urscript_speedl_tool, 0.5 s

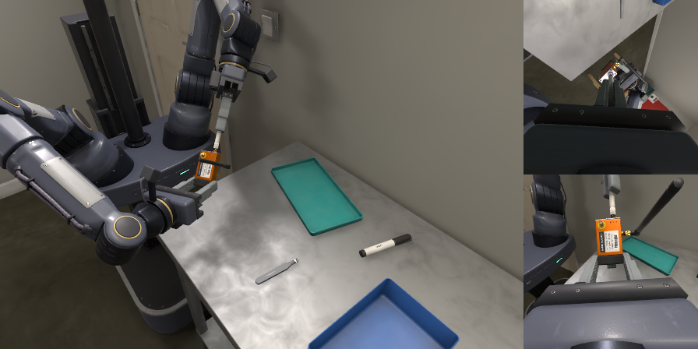R -141 484 539, 45 24 86, 89 -15 -43, 44. L -100 392 631, -22 70 -68, 23 -64 -74, 8. Camera 643, -1 65 76, 100 2 0

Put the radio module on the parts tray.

speedl(in_tool([0.000, 0.000, 0.000, 0.00, 0.00, 0.00]), a=5) # right
rq_move(175) # right
speedl(in_tool([0.000, 0.000, -0.001, 0.00, 0.01, 1.58]), a=5) # left
rq_move(254) # left
